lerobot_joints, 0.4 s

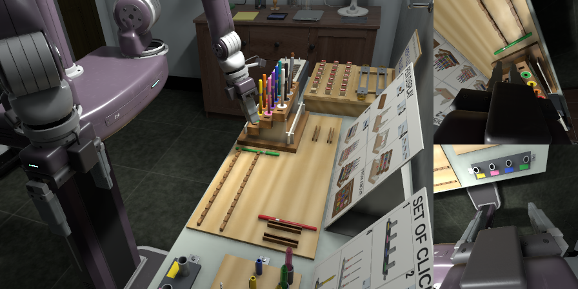R joints 39 -2 22 131 0 29 -39, 250 -342 1095, 0 0 -100, 0 -100 0, 94. L joints 15 -7 83 93 -39 -9 -111, 349 241 929, 31 -2 -95, -66 71 -23, 18. Torso joints 818. Base. Camera 612 -634 1459, -33 76 -56, 93 35 -8
{"right_j1.pos": 38.8, "right_j2.pos": -2.0, "right_j3.pos": 21.8, "right_j4.pos": 130.9, "right_j5.pos": -0.1, "right_j6.pos": 29.4, "right_j7.pos": -38.7, "right_grip.pos": 100, "left_j1.pos": 14.6, "left_j2.pos": -6.9, "left_j3.pos": 83.4, "left_j4.pos": 93.0, "left_j5.pos": -38.6, "left_j6.pos": -8.9, "left_j7.pos": -111.1, "left_grip.pos": 19, "t1.pos": 817.6, "forward.pos": 0.0, "left.pos": 0.0, "turn_left.pos": 0.0}

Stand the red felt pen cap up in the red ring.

{"right_j1.pos": 38.7, "right_j2.pos": -0.8, "right_j3.pos": 20.0, "right_j4.pos": 131.8, "right_j5.pos": -0.1, "right_j6.pos": 29.1, "right_j7.pos": -38.6, "right_grip.pos": 100, "left_j1.pos": 1.4, "left_j2.pos": 3.3, "left_j3.pos": 72.6, "left_j4.pos": 91.5, "left_j5.pos": -32.3, "left_j6.pos": 0.7, "left_j7.pos": -132.8, "left_grip.pos": 19, "t1.pos": 817.5, "forward.pos": 0.0, "left.pos": -0.1, "turn_left.pos": 0.0}
